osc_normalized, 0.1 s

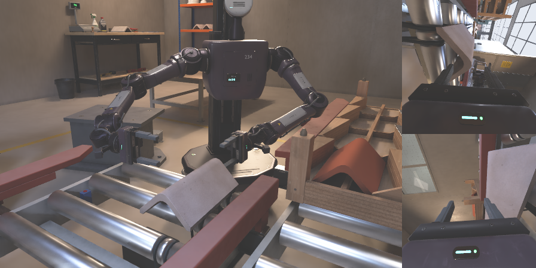R 642 -436 575, 62 78 -2, -1 -1 -100, 71. L 556 -192 503, 62 -78 -8, 5 -7 100, 74. Camera 1549 -483 919, -93 19 -31, 20 98 0

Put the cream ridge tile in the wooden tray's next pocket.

[0.000, 0.000, 0.000, 0.000, 0.000, 0.000, -0.30, 0.036, -0.040, -0.015, -0.019, -0.024, 0.014, -0.34]
